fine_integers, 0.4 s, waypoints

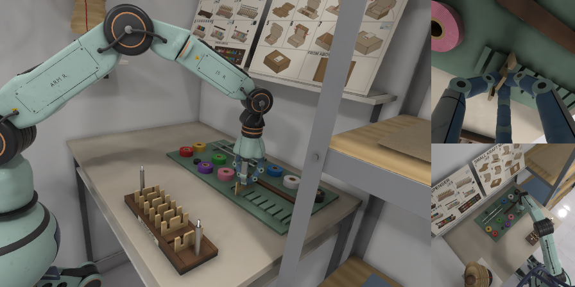R 519 -253 52, 1 -1 -100, 4 -100 1, 3, tips 0 -12 147, 7 5 145, -6 5 146. Base. Camera -11 -727 450, 60 71 -37, 78 -62 8
51875,-25274,5241,31346,585,83,276,0,-1189,14671,740,503,14546,-551,479,14579,0,0,0

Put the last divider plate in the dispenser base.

51700,-25373,5782,31346,584,82,1839,0,1106,13227,-1693,-941,12602,1876,-1099,12534,-3,-5,0
